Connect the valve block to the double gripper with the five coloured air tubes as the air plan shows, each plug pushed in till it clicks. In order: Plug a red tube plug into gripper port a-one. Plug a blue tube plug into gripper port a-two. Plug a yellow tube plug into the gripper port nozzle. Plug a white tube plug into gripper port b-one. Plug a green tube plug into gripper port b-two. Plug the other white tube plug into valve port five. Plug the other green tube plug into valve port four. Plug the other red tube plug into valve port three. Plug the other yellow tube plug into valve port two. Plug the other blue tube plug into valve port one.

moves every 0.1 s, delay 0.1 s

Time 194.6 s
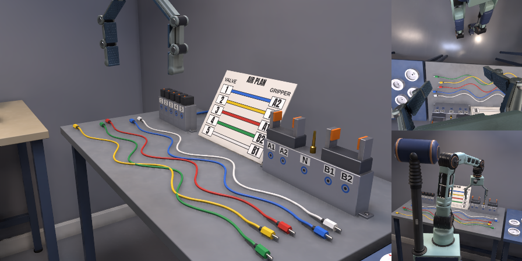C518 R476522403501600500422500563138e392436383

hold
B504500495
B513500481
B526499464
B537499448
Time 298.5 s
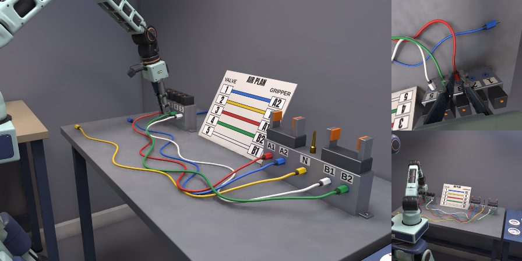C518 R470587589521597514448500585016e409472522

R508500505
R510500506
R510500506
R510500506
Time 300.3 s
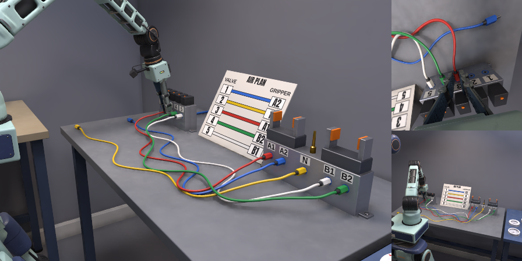C518 R472587591522596515448499585016e410473522

hold
hold
R500500500500500500514
hold
hold
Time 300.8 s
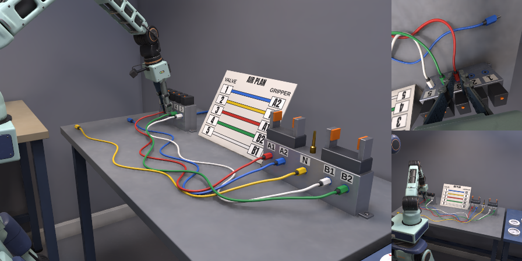C518 R472587591522596515448499585018e410473522

hold
hold
hold
R497494498
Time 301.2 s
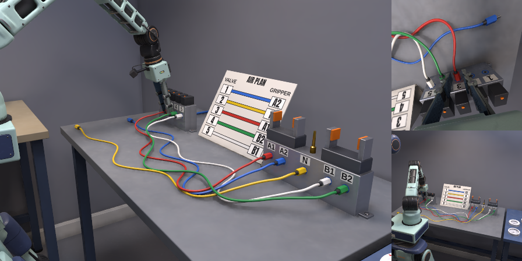C518 R472587591522596515448499585030e410473522

R494488496499500500500
R489482496499496500500
R483481497499491501500
R477482496500487501500
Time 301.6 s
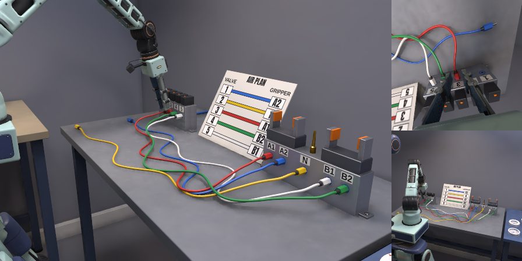C518 R467580589521597515442500582030e407467519

R473487496500484500500
R471491496500482500500
R470493496500481500500
R469494495500481501500
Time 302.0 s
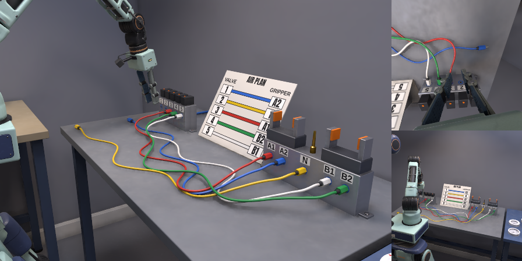C518 R455575588517596521423500564030e404459511

R468496495500481501500
R468499495500482500500
R466500495499482500500
R466500495499481501500
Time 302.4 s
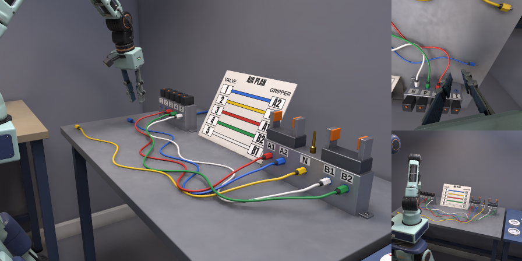C518 R440574586511596524408500540030e402454506

R467500495500481501500
R467501495500481501500
R465501494500481501500
R466500495500481501500
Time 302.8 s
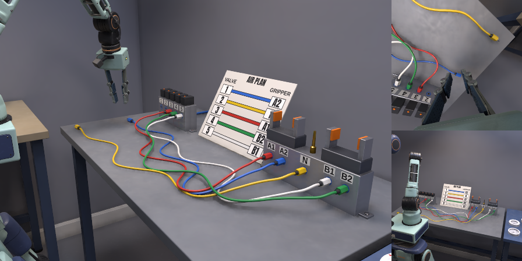C518 R426575584503596526401500512030e401452501

R466500494500481500500
R466501494500482500500
R467501495500482501500
R467500495500481501500
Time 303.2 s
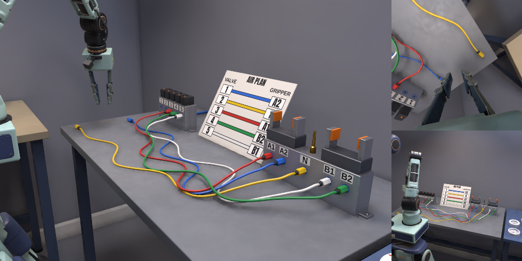C518 R411575581496596526401500485030e400450499

R467501495500481501500
R467502495500482500500
R469505495499482500500
R473509496500483501500
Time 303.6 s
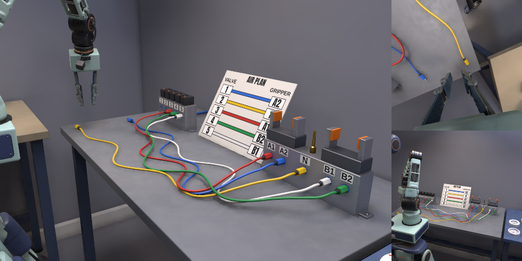C518 R397576579490597524409501458030e400450498

R478515496500485501500
R486523497500487500500
R492529499500489500500
R497525500500492500500
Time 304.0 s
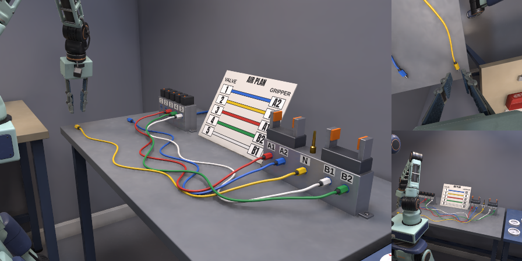C518 R390585578485597521420500440030e404454504

R500515500500496500500
R500507499
hold
R500500500500500500500
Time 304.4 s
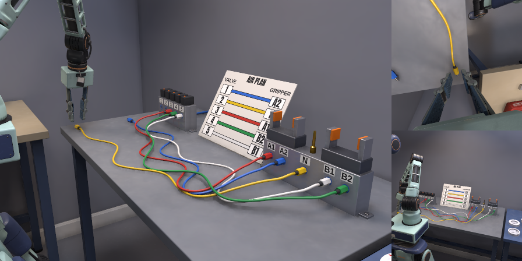C518 R390590578484597520422500437030e406457506

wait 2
R500504501
R500509502
R499515503
R498518503
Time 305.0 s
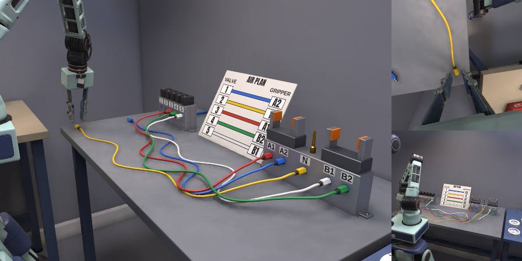C518 R390592579484597520422500437030e407459509

R499516502
R500512501
hold
hold
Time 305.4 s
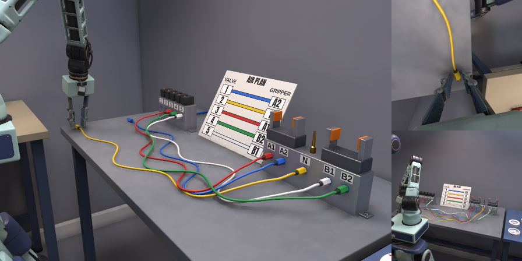C518 R389598580484597520422500437030e408462512

R500500499
R500500499500500500470
hold
R500500500
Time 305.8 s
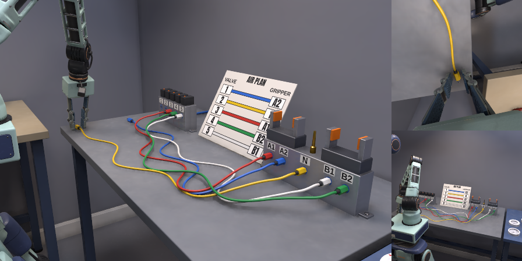C518 R389598580484597520422500437026e408462512

hold
hold
hold
hold
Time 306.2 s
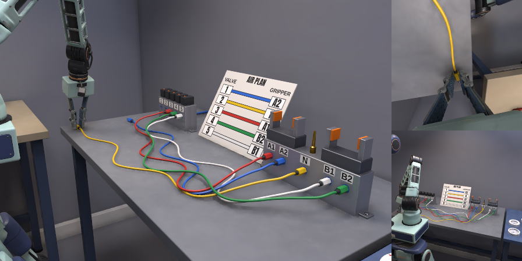C518 R389598580484597520422500437016e408462512

hold
R500495500
R501489500
R506479501500504500500
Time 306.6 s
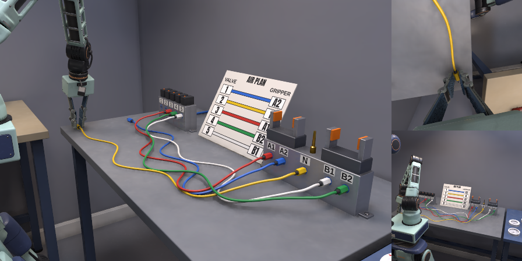C518 R390596580484597520422500437016e407461511

R512473504500508500500
R518473505500512500500
R524476506500516500500
R526479507500518500500
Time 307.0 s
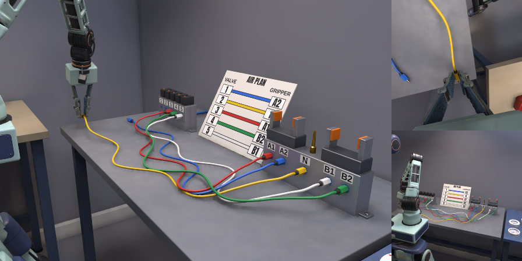C518 R397585581488597523412500452016e405455504

R527480508500519500500
R528483507500518500500
R529486507500518500500
R530490507499519500500
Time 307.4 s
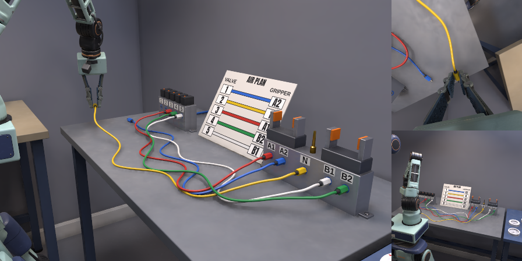C518 R409578584494596526403500478016e402452502

R530492508500519500500
R531495508500518499500
R532497508500518499500
R532498508500518500500
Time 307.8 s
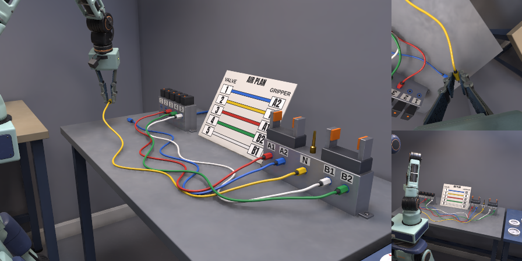C518 R423575587501597526400500506016e402453504

R532499507500518500500
R532500508500518499500
R532500508500518499500
R532501508500518499500
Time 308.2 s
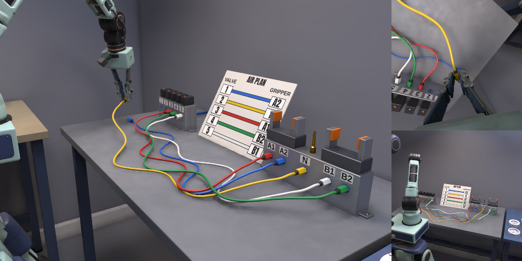C518 R437575590508597524405500532016e402456508

R531501507500518499500
R527504506500518499500
R523506504500519500500
R519508503500519500500
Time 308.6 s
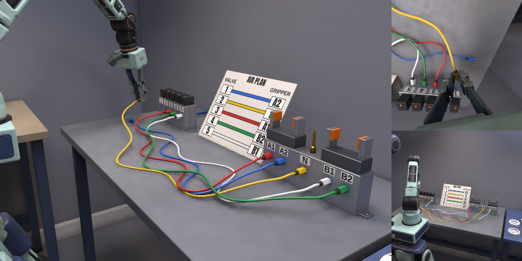C518 R449576593514597521418500557016e403461514

R516510502500518499500
R513512502500518499500
R512513501500518499500
R513514502500515499500
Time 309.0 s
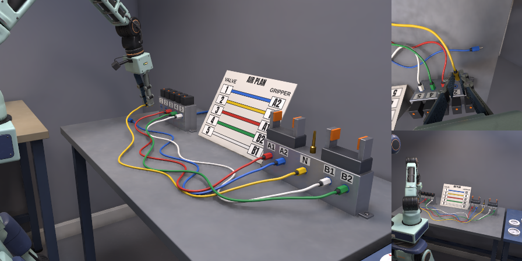C518 R455581593520597516437500577016e402466520

R514515504500512500500
R512512505500508500500
R510507505
R505503503
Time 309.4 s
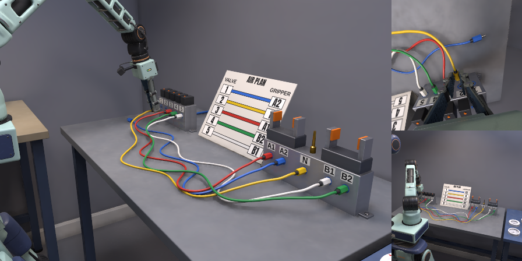C518 R460586595522597513447500585016e403471525

hold
hold
R500499501
hold
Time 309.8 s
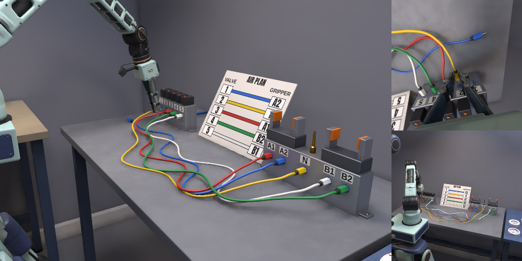C518 R461586595522597514447500585016e403472525

hold
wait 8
R502500501500501500500
R505499502
R506500503500501500500
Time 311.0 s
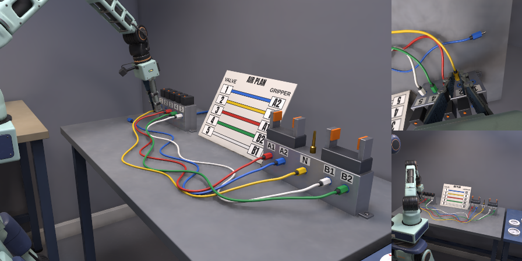C518 R462586596522597513447500585016e404473526

R505500504
R506500505
R507500504
R505500503501500500500
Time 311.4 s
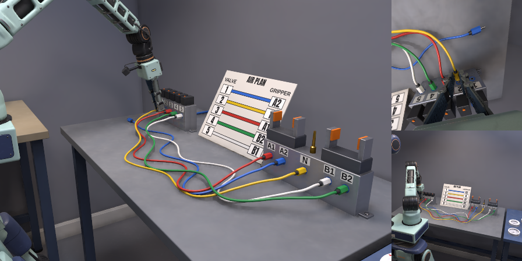C518 R464586597522597513448500585016e405475527

hold
hold
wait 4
R505500503
R508500505
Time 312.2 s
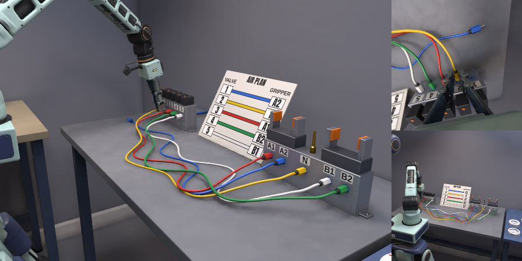C518 R464586598522597514448500585016e406475527

R510500506
R510501506
R511501507
R511500507
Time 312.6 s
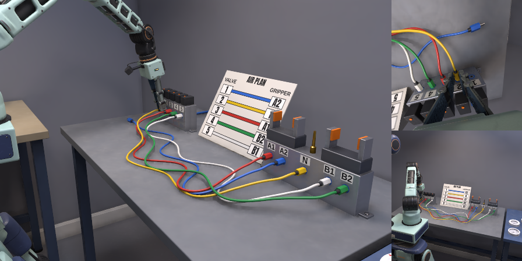C518 R466586599521597513448500585016e407478527

hold
hold
R503500501
R498500498
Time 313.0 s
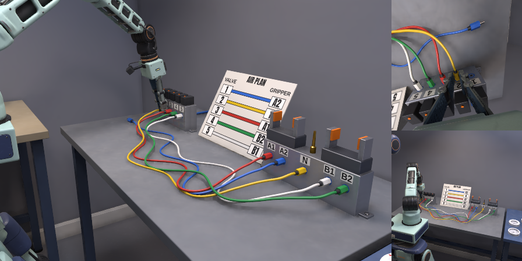C518 R466586599521597513448500585016e407477527

R497500497
R497500498
hold
hold
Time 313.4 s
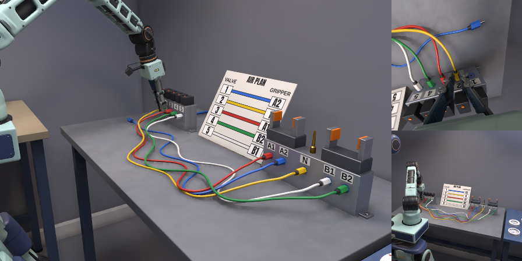C518 R466586599523596515448499585016e406476527

R500499500500500500500
hold
hold
hold
R500500500
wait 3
R500500500500500500514
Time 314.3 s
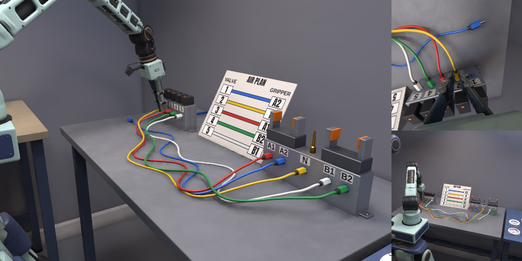C518 R466586599523596514447500585016e406476527

hold
hold
hold
hold
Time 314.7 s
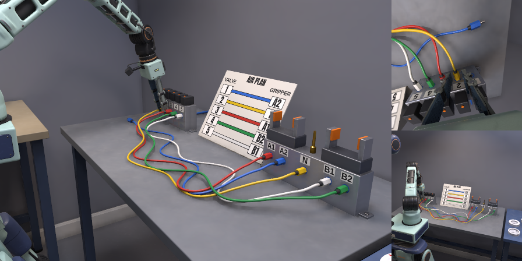C518 R466586599522596514447500585030e406476527

hold
R498495498
R495489497
R492482497499496500500
R490479498499491500500
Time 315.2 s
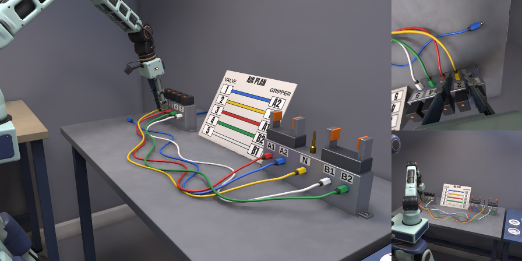C518 R465583598522596515447500585030e405473525

R487483497500487500500
R485488498500484501500
R484492499500482501500
R485493499500481500500
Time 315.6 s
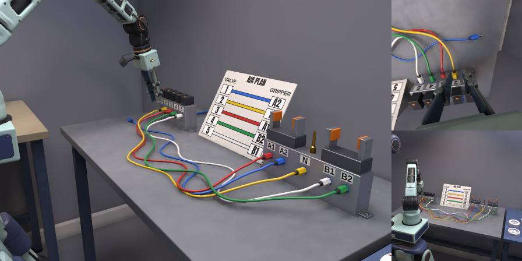C518 R459576597519596518430500572030e405466519

R486495500500481500500
R487496501500482500500
R488500501500482501500
R489500502500482501500
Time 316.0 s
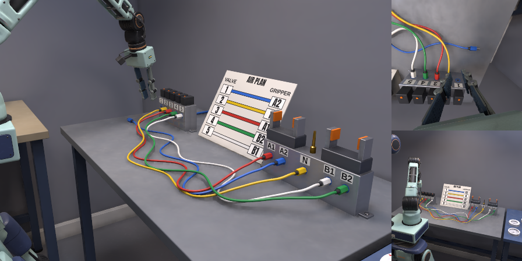C518 R453575597514596523413500550030e407464515

R490500502500481501500
R489500503500481500500
R489501503500482500500
R489501502500482500500
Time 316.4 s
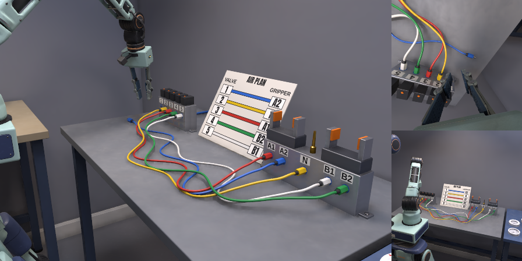C518 R448575599507596525403500524030e411464512

R490501502500482501500
R490501502500482501500
R490501503500481500500
R489500503501481500500
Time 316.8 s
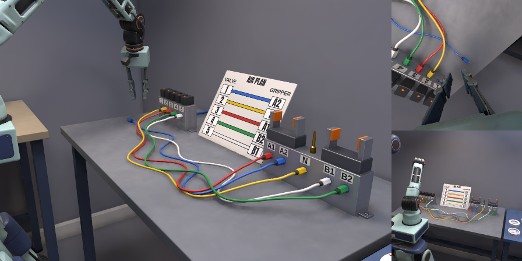C518 R444575600499597526400500496030e415466511

R489500502500482500500
R490501502500482500500
R490503503500482501500
R491505502500483501500
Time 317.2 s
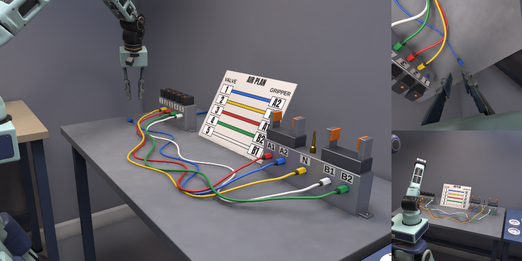C518 R439576601492597525405500469030e418469510

R492510501500484500500
R493515502501485500500
R495524501500487500500
R498528500500489500500
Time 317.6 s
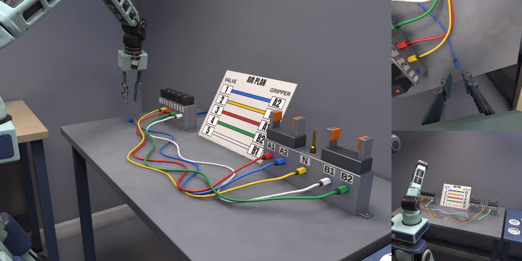C518 R436581602486597522415500447030e422474512

R498524500500493500500
R500515500500496500500
R500507500
hold
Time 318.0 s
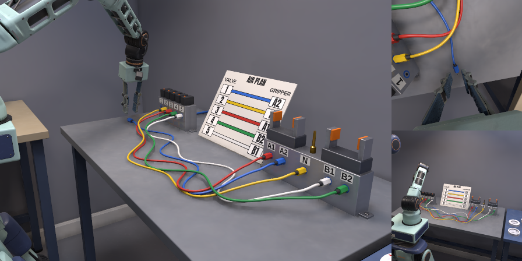C518 R436590602484597520421500439030e425479514

hold
hold
R500504500
R500509501
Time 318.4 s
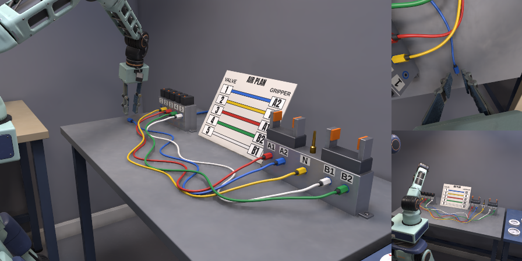C518 R436590601484597520421500439030e425479515

R499515501
R499518500
R500516499
R500511500
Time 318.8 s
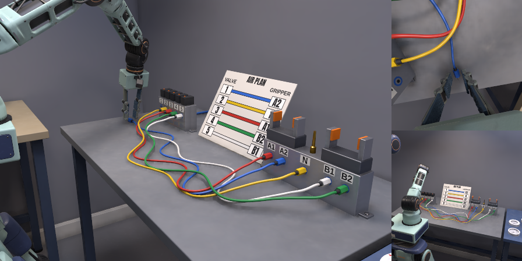C518 R435597602484597520421500439030e426483516

R500506500
hold
hold
R501500500500500500470
hold
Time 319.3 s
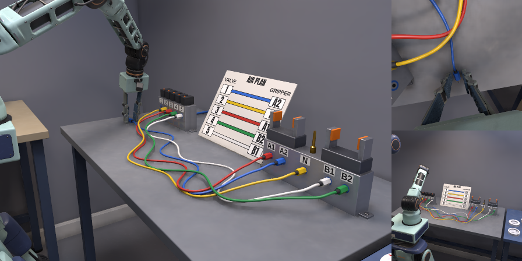C518 R435599602484597520421500439030e426484517

hold
hold
hold
hold
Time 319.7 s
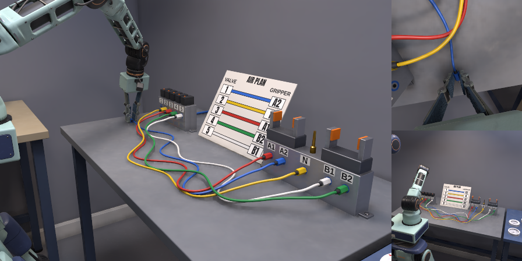C518 R436599602484597520421500439016e426484517

hold
hold
R500494500
R500487500500501500500
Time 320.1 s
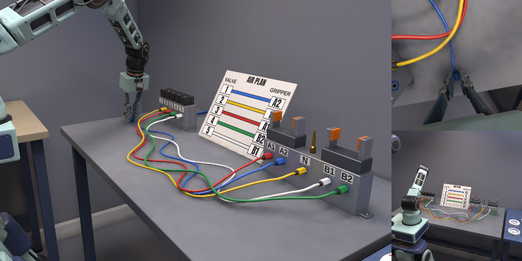C518 R436599602484597520421500439016e426483516

R502478500500505500500
R504474500500510500500
R506475501500515500500
R507479501500518500500
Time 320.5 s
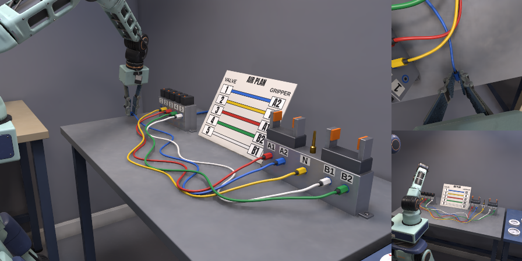C518 R437589602487597522415500448016e423476514

R507482501500519500500
R508484501500519500500
R507487501500519500500
R507490501500519500500
